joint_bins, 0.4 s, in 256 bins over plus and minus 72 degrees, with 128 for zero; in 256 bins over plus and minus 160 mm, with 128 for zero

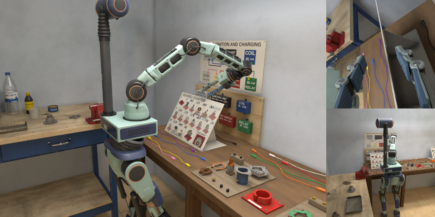R joints 23 46 6 70 36 102 80, 520 8 306, -31 76 -57, 89 1 -46, 60. Torso joints 406. Base. Camera -521 -1186 599, 50 83 -25, 86 -52 0

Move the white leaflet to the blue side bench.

129 133 130 130 137 125 131 112 128 128 128 128
